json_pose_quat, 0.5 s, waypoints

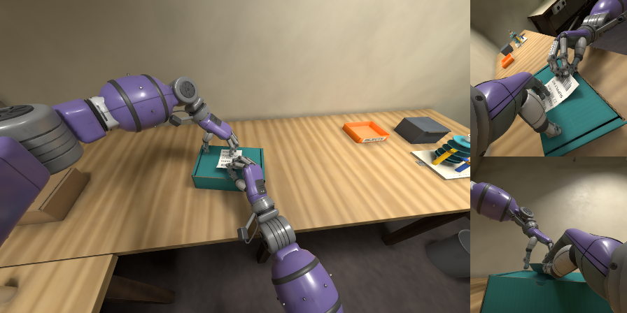R 479 14 98, 71 62 -33, 54 -18 82, 0, tips 15 40 124, 21 51 125, 4 54 123, -12 57 121. L 559 55 90, 1 8 -100, 8 99 8, 70, tips 15 -4 124, 21 -89 125, 4 -89 125, -13 -89 121. Base. Head 0 46. Camera 161 0 476, 69 0 -72, 0 -100 0
{"right": {"position": [0.479, 0.014, 0.098], "rotation": [0.098, 0.512, 0.634, 0.572], "gripper": 0.000, "thumb": [0.015, 0.040, 0.124], "index": [0.021, 0.051, 0.125], "middle": [0.004, 0.054, 0.123], "ring": [-0.012, 0.057, 0.121]}, "left": {"position": [0.559, 0.055, 0.090], "rotation": [0.006, 0.040, 0.998, 0.038], "gripper": 0.070, "thumb": [0.015, -0.004, 0.124], "index": [0.021, -0.089, 0.125], "middle": [0.004, -0.089, 0.125], "ring": [-0.013, -0.089, 0.121]}, "base": [0.000, 0.000, 0.000], "head": [-0.001, 0.804]}

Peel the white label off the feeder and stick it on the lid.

{"right": {"position": [0.482, 0.013, 0.101], "thumb": [0.015, 0.039, 0.124], "index": [0.021, 0.053, 0.125], "middle": [0.004, 0.055, 0.123], "ring": [-0.012, 0.059, 0.121]}, "left": {"position": [0.559, 0.059, 0.081], "rotation": [0.002, 0.039, 0.998, 0.052], "gripper": 0.071, "thumb": [0.015, -0.005, 0.124], "index": [0.021, -0.091, 0.125], "middle": [0.004, -0.090, 0.126]}, "head": [0.000, 0.804]}
